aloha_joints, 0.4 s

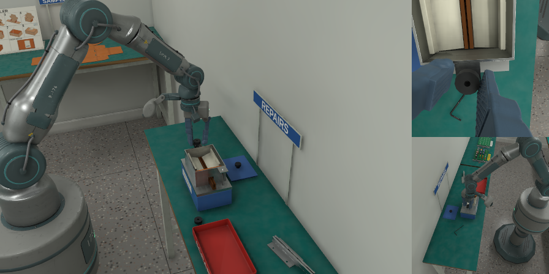R joints -29 33 101 -1 46 -50, 517 266 154, 0 -1 -100, -98 18 0, 31. Torso joints 195. Base. Camera 438 -901 898, 9 84 -53, 99 -13 -3
[-0.503, 0.584, 1.761, -0.009, 0.797, -0.881, 0.34, 0.195, 0.000, 0.000, 0.000]

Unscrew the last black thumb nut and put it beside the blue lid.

[-0.511, 0.606, 1.718, -0.002, 0.818, 0.013, 0.34, 0.195, 0.000, 0.000, 0.000]
